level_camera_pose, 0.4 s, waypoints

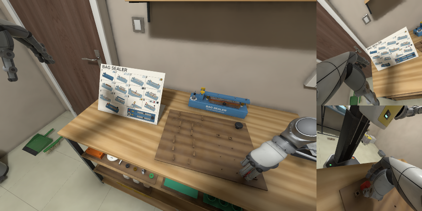R 363 518 198, -4 100 -2, -95 -4 -32, 32, tips 15 27 134, 25 75 136, 7 74 135, -11 43 71. L -373 152 358, 0 100 0, -6 0 -100, 104, tips 9 10 133, 25 -112 135, 6 -113 135, -11 -113 131. Base. Camera 566, 0 65 76, 100 0 0
R591629299496600498405496468032t500500500i500500500m500500500r500500500 L407538339500600500494500400104t500500500i500500500m500500500r500500500 B500500500

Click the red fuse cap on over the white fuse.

R591631299496600499405496468032
